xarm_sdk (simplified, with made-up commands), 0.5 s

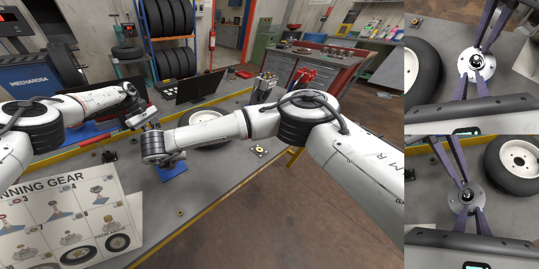R 489 128 917, 50 8 -86, 16 -99 0, 22. L 572 182 916, -27 -43 -86, -85 52 0, 22. Base. Head 0 43. Camera 153 0 1369, 73 0 -68, 0 -100 0
right.set_servo_cartesian([488.9, 127.7, 916.9, -179.7, -30.2, 8.9])
right.set_gripper_position(147)
left.set_servo_cartesian([572.3, 182.4, 916.0, 179.7, -30.4, -121.2])
left.set_gripper_position(147)
base.move(0.0, 0.0, 0.0)
head.move(-0.1, 42.9)

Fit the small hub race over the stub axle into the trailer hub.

right.set_servo_cartesian([488.9, 127.6, 917.1, -179.7, -30.2, 8.9])
left.set_servo_cartesian([573.5, 183.4, 916.7, 179.8, -30.1, -121.1])
